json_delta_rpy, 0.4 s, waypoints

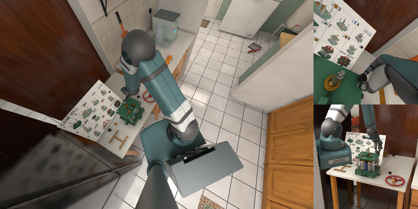R 490 222 187, 2 1 -100, 90 43 2, 12, tips 16 27 124, 15 63 126, 7 45 63. Base. Camera -2 151 929, 41 -15 -90, -35 -94 0

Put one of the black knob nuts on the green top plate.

{"arm": {"position": {"x": -0.1, "y": 0.4, "z": 0.0}, "rotation": {"roll": 0.1, "pitch": 0.0, "yaw": 0.1}, "grip": 0.16, "thumb": {"thumb_x": -0.2, "thumb_y": -5.1, "thumb_z": 0.0}, "index": {"index_x": 0.0, "index_y": 5.0, "index_z": 0.0}, "middle": {"middle_x": 0.0, "middle_y": 0.0, "middle_z": 3.1}}, "base": {"forward": -0.1, "left": 0.0, "turn_left": 0.0}}
